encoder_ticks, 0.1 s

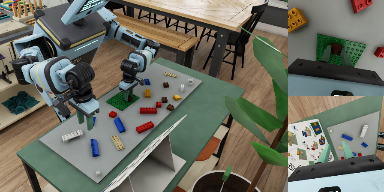R joints 141 40 -96 48 97 -107 -78, 619 -435 289, -2 0 -100, -100 7 2, 39. L joints 101 22 -81 108 74 -97 82, 436 49 35, 0 0 -100, -3 -100 0, 30. Torso joints 365. Base. Camera 1175 -880 938, -45 66 -60, 81 59 4
3651,2508,952,2595,3153,831,1157,39,3201,2301,1122,3280,2891,950,2980,30,365,0,0,2048

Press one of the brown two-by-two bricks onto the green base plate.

3651,2508,952,2595,3153,831,1157,39,3201,2298,1120,3276,2893,946,2980,43,365,0,0,2048
